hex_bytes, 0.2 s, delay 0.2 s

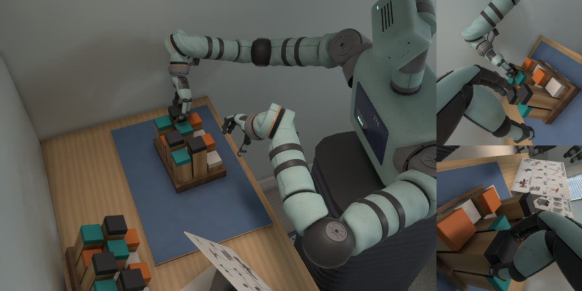R -118 977 999, -33 93 -15, 42 1 -91, 39, tips 12 13 104, 17 64 105, 3 64 105. L 47 868 780, -33 94 -2, 40 12 -91, 62, tips 12 -2 105, 18 -77 106, 3 -77 106. Base. Camera 1144, 0 75 66, 100 -1 0

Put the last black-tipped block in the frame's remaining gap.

7FE8068047FA8027FD76C7F577A81380286C80E7FF84A8088008008008008008003A1800800800800800800800800800800800800
